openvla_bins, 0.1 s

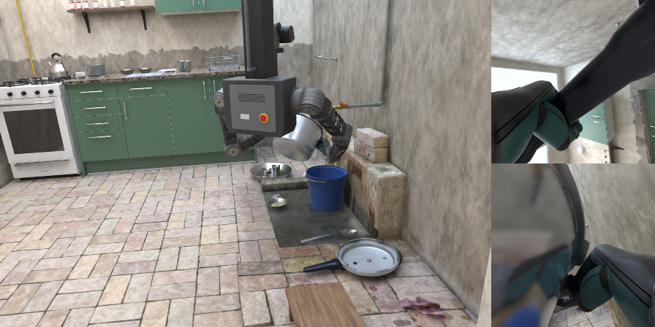R 464 -126 2413, -58 5 81, 45 -81 37, 0, tips 9 43 121, 17 47 123, 6 45 63, -10 43 56. L 150 -404 2197, -66 -28 70, -56 80 -21, 0, tips 14 -41 121, 21 -45 124, 5 -42 123, -12 -47 122. Base. Camera 1164, -6 -94 -32

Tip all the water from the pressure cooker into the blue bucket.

130 129 128 127 127 130 0 128 128 128 128 128 128 128 128 128 128 128 128 126 128 126 130 130 129 0 126 134 131 129 125 130 128 126 129 128 128 128 128 128 128
